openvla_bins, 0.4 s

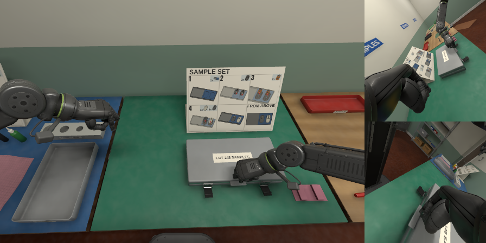R 210 211 598, 0 61 79, -100 5 -4, 0, tips 19 38 68, 14 40 105, 5 37 63, -9 34 55, -19 32 50. L -203 20 487, 13 55 82, -89 42 -14, 0, tips 18 -37 67, 15 -39 104, 5 -37 62, -8 -34 55, -19 -32 50. Base. Head 0 52. Camera 684, 0 -61 -79

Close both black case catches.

169 135 111 129 102 94 0 128 128 128 128 128 128 128 128 128 128 128 128 128 128 128 180 164 138 127 147 162 0 128 128 128 128 128 128 128 128 128 128 128 128 128 128 128 128 128 128 128 128
